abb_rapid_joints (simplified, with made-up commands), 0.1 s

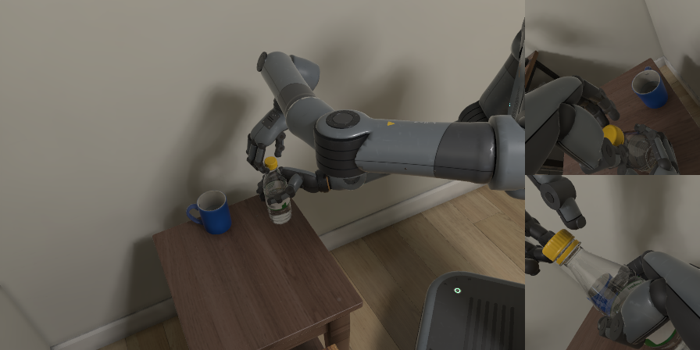R joints 14 6 -27 66 -126 -8 -136, 641 55 111, 52 84 -18, 85 -53 0, 23, tips 17 26 122, 25 67 123, 6 64 123, -15 72 120. L joints 85 29 -77 67 -122 95 -70, 631 29 221, 0 -6 -100, -58 -82 5, 35, tips 17 -22 123, 26 -73 124, 6 -75 124, -15 -75 121. Torso joints 514. Camera 204 855 987, 36 -66 -66, -92 -38 -13
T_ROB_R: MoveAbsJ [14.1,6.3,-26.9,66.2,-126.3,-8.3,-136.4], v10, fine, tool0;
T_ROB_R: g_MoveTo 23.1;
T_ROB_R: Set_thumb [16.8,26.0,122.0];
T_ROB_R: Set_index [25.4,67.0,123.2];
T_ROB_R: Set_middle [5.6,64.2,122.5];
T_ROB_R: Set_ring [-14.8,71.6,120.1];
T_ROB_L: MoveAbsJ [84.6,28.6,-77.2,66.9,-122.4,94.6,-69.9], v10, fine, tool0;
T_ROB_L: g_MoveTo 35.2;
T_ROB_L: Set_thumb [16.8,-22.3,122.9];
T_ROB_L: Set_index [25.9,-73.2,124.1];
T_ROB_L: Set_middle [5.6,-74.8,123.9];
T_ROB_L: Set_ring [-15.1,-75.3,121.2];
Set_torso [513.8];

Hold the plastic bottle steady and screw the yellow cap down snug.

T_ROB_R: MoveAbsJ [14.2,6.5,-26.9,66.2,-126.4,-8.3,-136.3], v10, fine, tool0;
T_ROB_R: g_MoveTo 7.9;
T_ROB_R: Set_thumb [17.4,42.6,118.8];
T_ROB_R: Set_index [25.4,55.0,120.3];
T_ROB_R: Set_middle [5.6,61.0,121.3];
T_ROB_R: Set_ring [-16.8,68.8,119.0];
T_ROB_L: MoveAbsJ [84.7,28.4,-77.2,66.5,-122.4,94.8,-69.6], v20, fine, tool0;
T_ROB_L: g_MoveTo 40.3;
T_ROB_L: Set_thumb [16.9,-18.2,123.3];
T_ROB_L: Set_index [26.1,-75.8,124.7];
T_ROB_L: Set_middle [5.6,-75.0,124.4];
T_ROB_L: Set_ring [-15.3,-75.0,121.2];
